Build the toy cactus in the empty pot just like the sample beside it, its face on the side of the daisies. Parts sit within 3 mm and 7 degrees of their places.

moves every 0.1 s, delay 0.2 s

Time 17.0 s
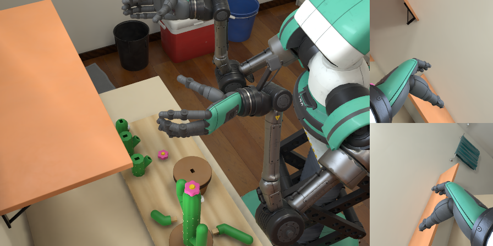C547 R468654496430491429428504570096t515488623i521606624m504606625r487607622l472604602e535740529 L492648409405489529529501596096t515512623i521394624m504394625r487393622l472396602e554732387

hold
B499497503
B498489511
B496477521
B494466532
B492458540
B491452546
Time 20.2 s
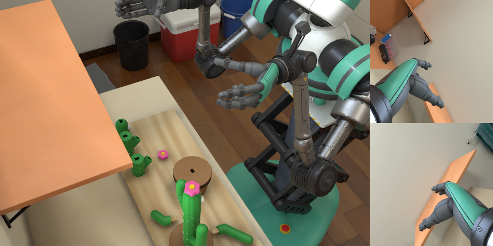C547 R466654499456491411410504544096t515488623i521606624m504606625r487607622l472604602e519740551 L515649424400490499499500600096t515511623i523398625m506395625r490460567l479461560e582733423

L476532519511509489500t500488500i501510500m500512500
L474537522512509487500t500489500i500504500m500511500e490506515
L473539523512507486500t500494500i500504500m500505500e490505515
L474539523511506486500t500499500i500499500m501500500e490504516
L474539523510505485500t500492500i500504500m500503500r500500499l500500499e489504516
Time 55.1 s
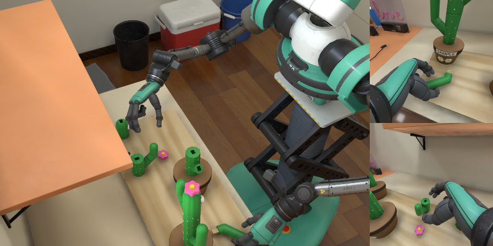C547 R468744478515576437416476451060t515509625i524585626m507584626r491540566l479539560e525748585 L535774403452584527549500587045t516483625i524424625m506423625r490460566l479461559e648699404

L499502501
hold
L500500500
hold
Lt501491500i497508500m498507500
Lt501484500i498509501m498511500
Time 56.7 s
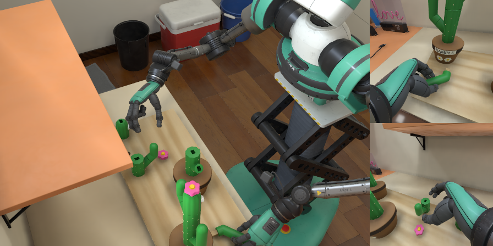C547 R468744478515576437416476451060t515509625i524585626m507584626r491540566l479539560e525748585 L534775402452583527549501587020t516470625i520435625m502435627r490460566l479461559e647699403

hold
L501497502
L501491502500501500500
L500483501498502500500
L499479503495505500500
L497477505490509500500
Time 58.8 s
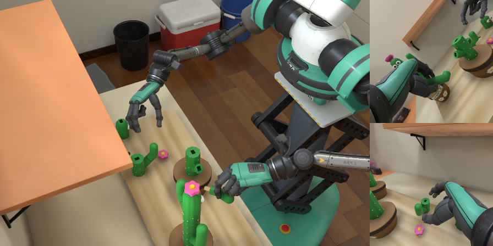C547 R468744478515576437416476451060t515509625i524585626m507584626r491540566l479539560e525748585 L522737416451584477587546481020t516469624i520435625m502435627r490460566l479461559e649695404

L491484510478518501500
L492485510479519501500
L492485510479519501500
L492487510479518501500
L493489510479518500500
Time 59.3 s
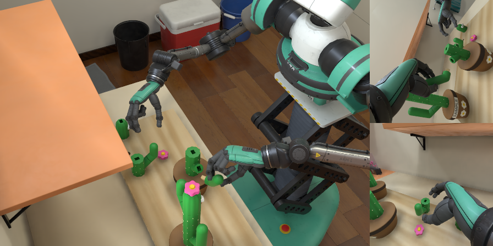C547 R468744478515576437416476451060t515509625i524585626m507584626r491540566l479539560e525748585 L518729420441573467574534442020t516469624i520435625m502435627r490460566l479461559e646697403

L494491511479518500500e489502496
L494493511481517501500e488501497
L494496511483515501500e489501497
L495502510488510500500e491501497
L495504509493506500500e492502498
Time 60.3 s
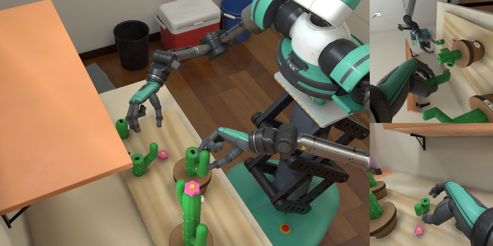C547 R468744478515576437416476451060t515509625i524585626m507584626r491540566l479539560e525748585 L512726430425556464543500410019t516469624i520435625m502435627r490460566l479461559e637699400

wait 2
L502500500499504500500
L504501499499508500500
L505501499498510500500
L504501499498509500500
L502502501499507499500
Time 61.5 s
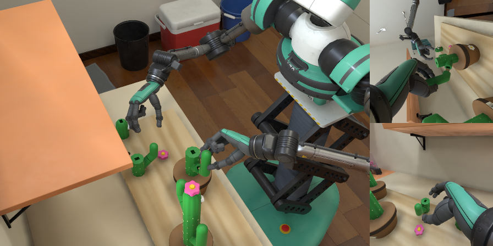C547 R468744478515576437416476451060t515509625i524585626m507584626r491540566l479539560e525748585 L513727431421556475529497404019t516469624i520435625m502435627r490460566l479461559e638699401

hold
L499501502
L498502504500501500500
L498503505
L498503505
L498504505
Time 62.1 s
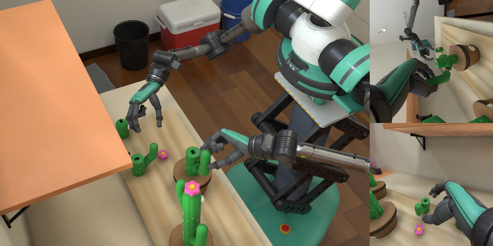C547 R468744478515576437416476451060t515509625i524585626m507584626r491540566l479539560e525748585 L513728432421556476528498404019t516469624i520435625m502435627r490460566l479461559e637699401

L498504505
L499503504
L499501503
hold
L500500500
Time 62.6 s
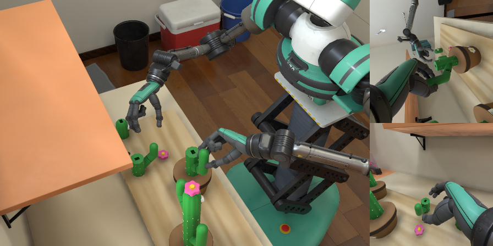C547 R468744478515576437416476451060t515509625i524585626m507584626r491540566l479539560e525748585 L512730434421556476528497404020t516469624i520435625m502435627r490460566l479461559e636700400

hold
hold
L499501502
L499503504
L498504505500501500500
L498504504
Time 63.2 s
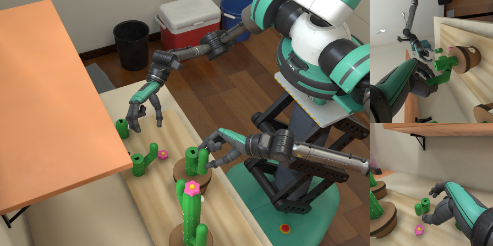C547 R468744478515576437416476451060t515509625i524585626m507584626r491540566l479539560e525748585 L511730434421556476528497404019t516469624i520435625m502435627r490460566l479461559e635701400

hold
hold
hold
L500501502
hold
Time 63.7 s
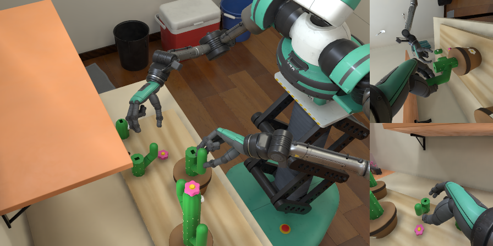C547 R468744478515576437416476451060t515509625i524585626m507584626r491540566l479539560e525748585 L511731436420556476527497404019t516469624i520435625m502435627r490460566l479461559e635701400

L500501502500500500500t497497500i501500500
Lt497495500
Lt497491499i502500500
Lt498486497i501500500m501509497
Lt500482495m501510497
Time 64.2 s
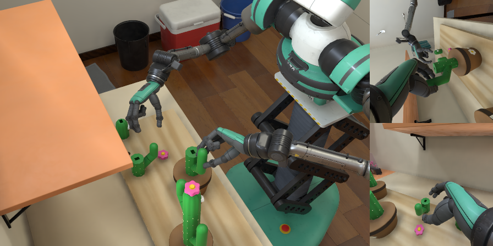C547 R468744478515576437416476451060t515509625i524585626m507584626r491540566l479539560e525748585 L511731436420556476527497404021t514472626i522435625m502437627r490460566l479461559e635701400

R500499500501499501500 Lt500488497i499500500m501507498
R499499499504495505500 L500500500t500498500m500502499
R498498497507492509500 Lt500502500i500499500m500500499
R498498495510489513500 Lt500503500i500498500m500499499
R498498494512486516500 L500499500t500503500i500497500m500499500
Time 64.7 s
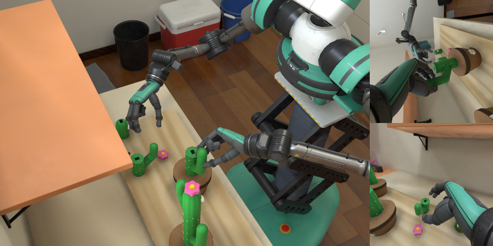C547 R467744477513582444423473443060t515509625i524585626m507584626r491540566l479539560e523746585 L511732436420556476527497404023t514473626i521435625m502435627r490460566l479461559e635701400

R499499493513485518500 L501498500t500503500i500497500m500498500
R499500492513485518500 L503497500t500506499i501493500m501494499
R499501491513485518500 L505495502t501507499i501492500m503492499
R500502490514485518500 L508492503t501504499i502495500m503494499
R501504490514485518500 L513488504t501501499i501499500m503498499
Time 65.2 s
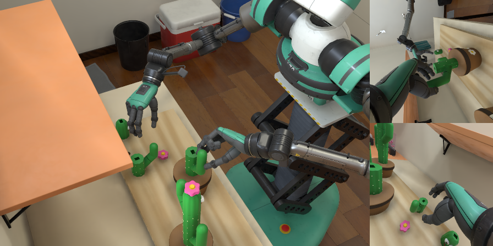C547 R466745475498593464448469420060t515509625i524585626m507584626r491540566l479539560e515739581 L512731436420556476527497404037t514479625i522427625m503429626r490460566l479461559e636701400

R501505488513485517500 L517487503t500499500i501502500
R501507487513485517500 L521490497500499500500t500499500
R501508485513485518500 L523497487500498500500
R501509484513485518500 L521506474499497500500
R501510483513485517500 L517512464499497500500
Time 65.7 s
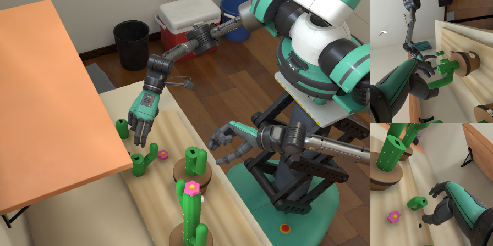C547 R465748469474595485482480404060t515509625i524585626m507584626r491540566l479539560e511733573 L521726435421555475529497404038t515480625i524427625m506427625r490460566l479461559e646696403

R501511482512486516500 L511512459500497500500
R501511483510488514500 L506509463500497500500
R501508488507491510500 L502506473500497500500
R500505493504495506500 L501503484
R500502498502498503500
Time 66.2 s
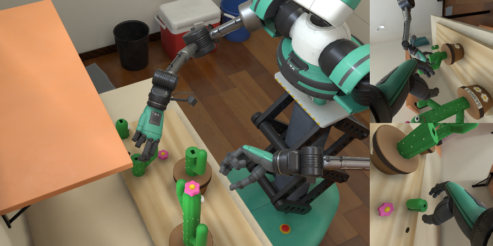C547 R465753460451587495509499400060t515509625i524585626m507584626r491540566l479539560e509729565 L526731416422555471534498406038t515480625i524427625m506427625r490460566l479461559e654693406

hold
L500499500
R500500500
hold
L500500500
hold
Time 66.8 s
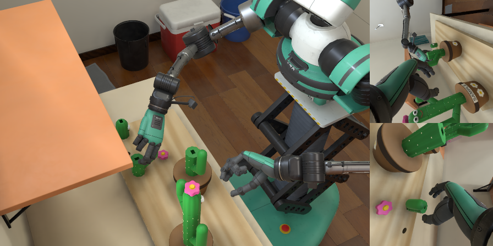C547 R465754460450586496509500400060t515509625i524585626m507584626r491540566l479539560e509729564 L526731415422555470534497406038t515480625i524427625m506427625r490460566l479461559e654693406

hold
R498505500499500500500
R496511500
R494516500
R493516500
R493516500
R494513500
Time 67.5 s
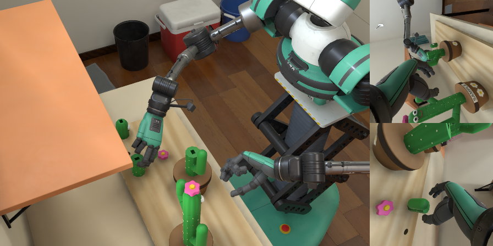C547 R462759460450586495509500400060t515509625i524585626m507584626r491540566l479539560e510731564 L526731415422555470534497406038t515480625i524427625m506427625r490460566l479461559e654693406

R496510500
R497506500
hold
hold
hold
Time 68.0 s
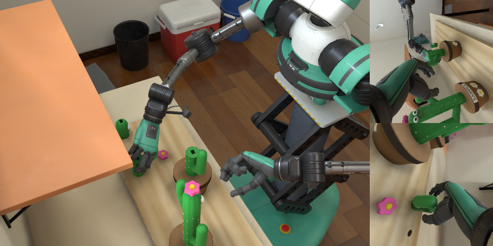C547 R460764460450586495509500400060t515509625i524585626m507584626r491540566l479539560e511732563 L526731415422555470534497406038t515480625i524427625m506427625r490460566l479461559e654693406

R500500500
Rt501508500i497493500m497494500
Rt502515500i497488500m497488500
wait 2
Rt501507500i500497500
Rt501510499i500495499m501498499
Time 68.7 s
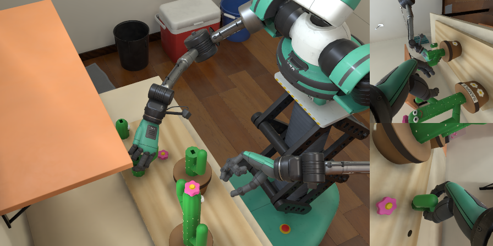C547 R460764460450586495509500400038t517521625i521574626m504573626r491540566l479539560e511732563 L526731415422555470534497406038t515480625i524427625m506427625r490460566l479461559e654693406

Rt501513498i501494499
Rt501515496i501492498m501497498
Rt501516496i500491498m501496498
Ri499490498m500494498
hold
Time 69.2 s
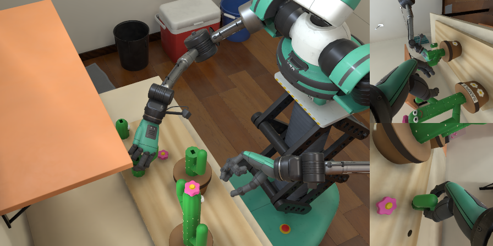C547 R460764460450586495509500400035t517523625i522574625m505574625r491540566l479539560e511732563 L526731415422555470534497406038t515480625i524427625m506427625r490460566l479461559e654693406

hold
hold
hold
R501499499
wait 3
R500494500
R500489500
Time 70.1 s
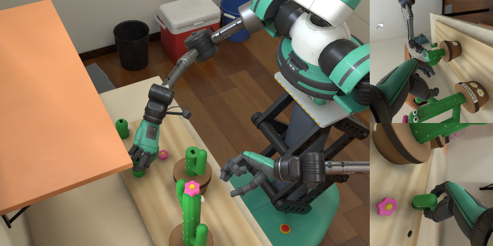C547 R460764460450586495509500400035t517523625i522574625m504574625r491540566l479539560e511732563 L526731415422555470534497406038t515480625i524427625m506427625r490460566l479461559e654693406

R500483500
R501480500500498500500
R503475499500495500500
R507471498500490500500
R513465497500483500500
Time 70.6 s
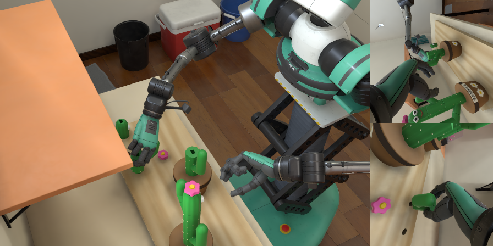C547 R461756459450586493513500401035t517523625i522574625m504573625r491540566l479539560e509729563 L526731415422555470534497406038t515480625i524427625m506427625r490460566l479461559e654693406

R519459496499477500500
R524456494499473499500
R526457493500471499500
R527458492500470500500
R529459492500470500500
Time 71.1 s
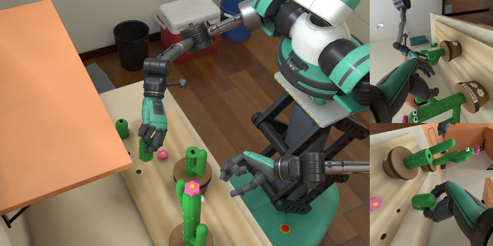C547 R471735456457586473551499414035t517523625i522574625m504573625r491540566l479539560e506721561 L526731415422555470534497406038t515480625i524427625m506427625r490460566l479461559e654693406

R530461492500470499500
R530464492500470499500
R529468491500471500500
R528473491500471500500
R527479492501471500500
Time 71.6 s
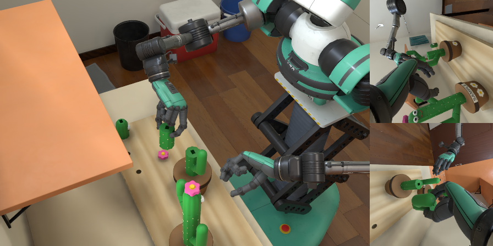C547 R487716451477586455588499453035t517523625i522574625m504573625r491540566l479539560e506710548 L526731415422555470534497406038t515480625i524427625m506427625r490460566l479461559e654693406

R525485492501471499500e510472472
R521492493500473499500e509472476
R517499494500477500500e510477479
R512506497500484500500e507487485
R507509498500490500500e505494492
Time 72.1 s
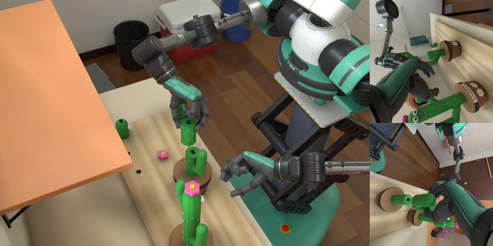C547 R500710447501586450600499501035t517523625i522574625m504573625r491540566l479539560e511697535 L526732415422555470534497406038t515480625i524427625m506427625r490460566l479461559e654693406

R502509500e501499498
R500507500e499499501
Re499500501
hold
hold
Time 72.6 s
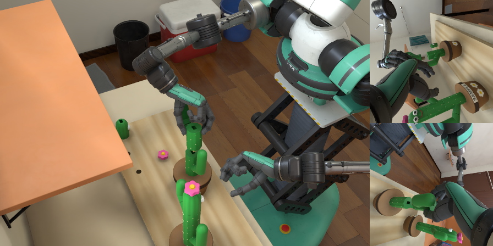C547 R502714446506586450600499509035t517523625i522574625m504573625r491540566l479539560e512696533 L526731415422555470534497406038t515480625i524427625m506427625r490460566l479461559e654693406

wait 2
R500503500504501501500
R500505500507503501500e502491497
R501506500507504501500e500490499
R500507500505503501500e500494500
R500507500e500497500
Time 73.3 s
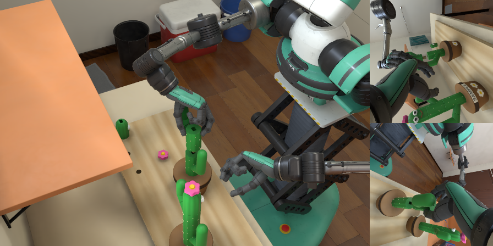C547 R502716446503590457600499506035t517523625i522574625m504573625r491540566l479539560e512693532 L526731415422555470534497406038t515480625i524427625m506427625r490460566l479461559e654693406

R500507501501501500500
R500505501
R500504500
hold
hold
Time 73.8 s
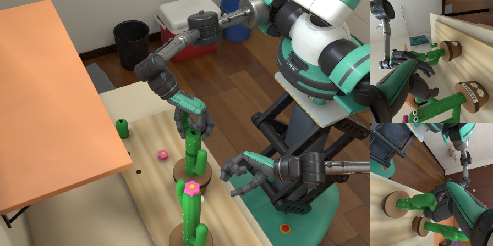C547 R501719446502591459600500504035t517523625i522574625m504573625r491540566l479539560e512694533 L526731415422555470534497406038t515480625i524427625m506427625r490460566l479461559e654693406

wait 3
R500499501
hold
hold
R501500501
hold
hold
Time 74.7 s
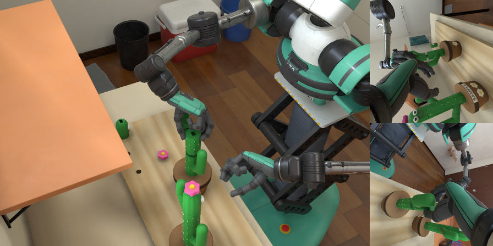C547 R501719446502591459600500504035t517523625i522574625m504573625r491540566l479539560e512694533 L526731415422555470534497406038t515480625i524427625m506427625r490460566l479461559e654693406

R500501500
R500502500
R500504501
R500505501
R500504501
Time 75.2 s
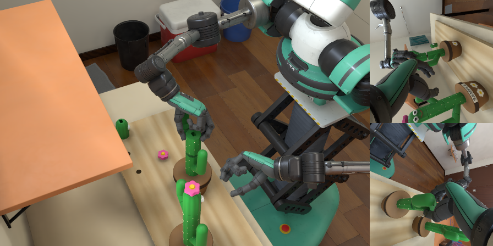C547 R502720446502591459600500504035t517523625i522574625m504573625r491540566l479539560e511695533 L526731415422555470534497406038t515480625i524427625m506427625r490460566l479461559e654693406

R501503500
hold
hold
hold
Rt499501500i500499500m500499500
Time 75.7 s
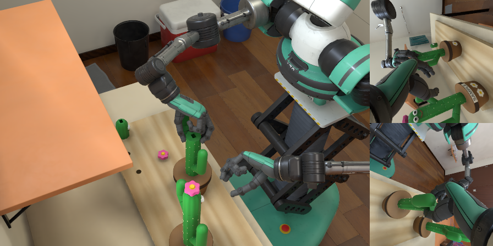C547 R502722447502591459600500504036t517523625i521574625m504573625r491540566l479539560e511695534 L526731415422555470534497406038t515480625i524427625m506427625r490460566l479461559e654693406

R500499500t501500500i500500501m500499500
Rt500499500i500501500m500501500
R500499501i500501500m500502500
R500498501t500499500i500502500m500503500
R500497501t500498500i500503500m500503500
R500493502t499490499i500508499m501508500
R501488505t499489499i501509499m501509500
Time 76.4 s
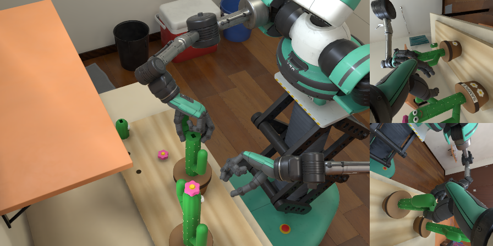C547 R501721447502591459600500504042t517520625i522577626m504577625r491540566l479539560e511695534 L526731415422555470534497406038t515480625i524427625m506427625r490460566l479461559e654693406

R500482508t499492500i502505500m502505500
R498476511500502500500t499496500
R492471516499506501500
R487469522498511502500e486491530
R479472530497517502500e482495543
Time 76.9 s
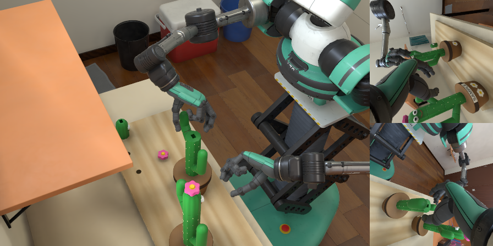C547 R500711451500591458600500500060t516509624i523585626m506584625r491540566l479539560e509692538 L526731415422555470534497406038t515480625i524427625m506427625r490460566l479461559e654693406

R474479536496522502500e482501553
R470493539496524503500e485509557
R469504539496525503500e491513561
R470519537496525503500e495518557
R472527534496523503500e501519555
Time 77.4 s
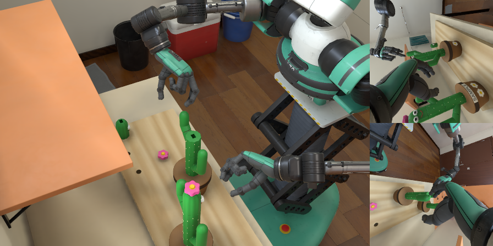C547 R486704469478587456593504462060t515509624i524585626m506584625r491540566l479539560e501694566 L526731415422555470534497406038t515480625i524427625m506427625r490460566l479461559e654693406

R473535531496521503500
R474538529496520503500
R475542526497519502500
R476543524497519502500
R476544522497518503500
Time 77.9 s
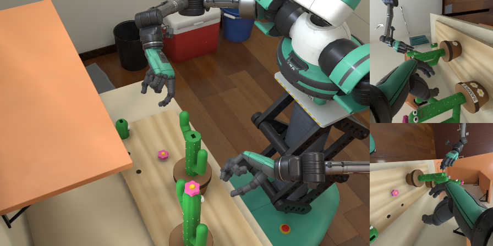C547 R469724487456582464568504427060t515509624i524585626m506584625r491540566l479539560e504704591 L526731415422555470534497406038t515480625i524427625m506427625r490460566l479461559e654693406

R476545521497518503500e512511526
R476546519497518502500e511509522
R475545517497518502500
R477542515497517503500
R479535512497515503500
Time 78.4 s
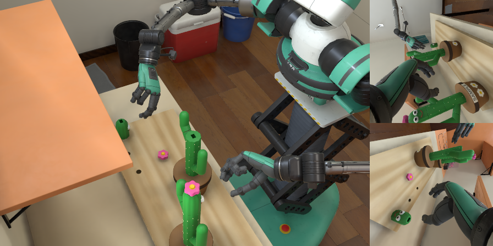C547 R457745497444579475544502410060t515509624i524585626m506584625r491540566l479539560e509711603 L526731415422555470534497406038t515480625i524427625m506427625r490460566l479461559e654693406

R486525509498511502500
R491515505499507501500
R496506502
hold
hold
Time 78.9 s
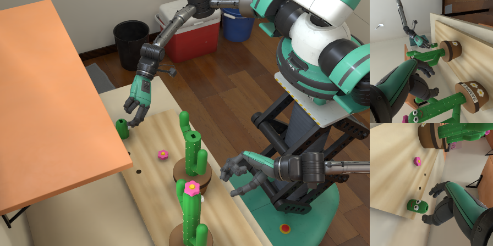C547 R450757501438577483527500404060t515509624i524585626m506584625r491540566l479539560e511714605 L526731415422555470534497406038t515480625i524427625m506427625r490460566l479461559e654693406

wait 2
R496504499
R492510498500500501500
R490514498
R490514497
R491514497
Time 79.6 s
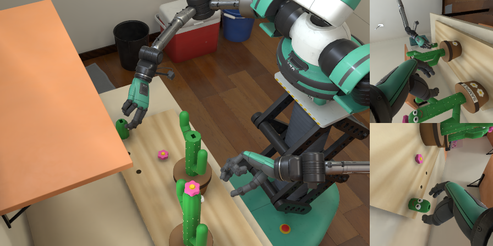C547 R447761501438576483527500404060t515509624i524585626m506584625r491540566l479539560e511716603 L526731415422555470534497406038t515480625i524427625m506427625r490460566l479461559e654693406

R493513498
R495509499
R497505499
R499502499
hold
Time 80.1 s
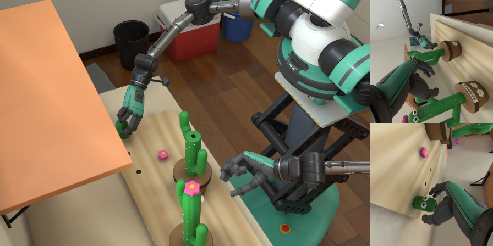C547 R444767499438576483527500404060t515509624i524585626m506584625r491540566l479539560e510718600 L526731415422555470534497406038t515480625i524427625m506427625r490460566l479461559e654693406

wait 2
Rt502516500i497488500m498488500
hold
Rt501512500
Rt500506500
Rt500508499i500495499
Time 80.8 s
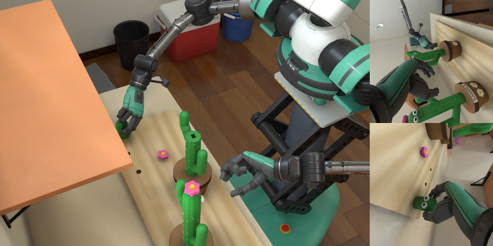C547 R444767500438576483527501404038t517521625i521575626m504574625r491540566l479539560e510719600 L526731415422555470534497406038t515480625i524427625m506427625r490460566l479461559e654693406

Rt501511498i501493498
Rt501513497i501491498m499498500
Rt501515496i500490498
Rt501516496i499488498m499497500
Rt501517496i498487498m500497500
